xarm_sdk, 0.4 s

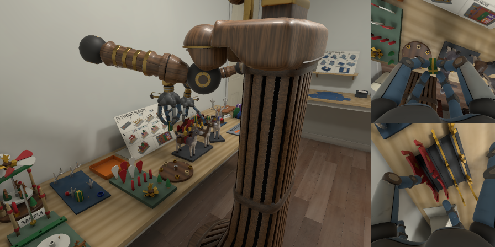R 693 -415 115, 13 1 -99, -43 90 -5, 86, tips 0 -53 179, 146 0 157, 0 52 179, -146 0 157. L 451 32 264, 0 0 -100, 90 -44 0, 30, tips 0 24 178, 25 0 179, 0 -25 178, -25 0 179. Base. Camera -367 931 711, 58 -74 -35, -79 -61 -2
right.set_servo_cartesian([693.3, -414.7, 115.1, -177.1, 7.1, -154.2])
right.set_gripper_position(374)
right.move_thumb(0.0, -53.1, 178.8)
right.move_index(146.2, 0.0, 157.1)
right.move_middle(0.0, 52.4, 178.8)
right.move_ring(-146.1, 0.0, 157.2)
left.set_servo_cartesian([451.5, 31.8, 263.9, -179.7, 0.1, 63.6])
left.set_gripper_position(129)
left.move_thumb(0.0, 24.1, 178.3)
left.move_index(24.6, -0.3, 178.6)
left.move_middle(0.3, -25.1, 178.5)
left.move_ring(-24.5, 0.2, 178.7)
base.move(0.0, 0.0, 0.0)

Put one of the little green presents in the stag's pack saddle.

right.set_servo_cartesian([693.2, -414.6, 115.0, -177.0, 7.1, -154.2])
right.set_gripper_position(377)
right.move_index(146.2, 0.0, 157.0)
right.move_middle(0.0, 52.8, 178.9)
right.move_ring(-146.2, 0.0, 157.0)
left.set_servo_cartesian([430.5, -67.8, 262.4, -179.7, 0.6, 51.1])
left.set_gripper_position(65)
left.move_thumb(0.0, 20.0, 176.3)
left.move_index(17.9, -0.2, 175.3)
left.move_middle(0.5, -18.3, 175.2)
left.move_ring(-16.9, 0.2, 175.2)
base.move(-0.1, 0.0, 0.0)
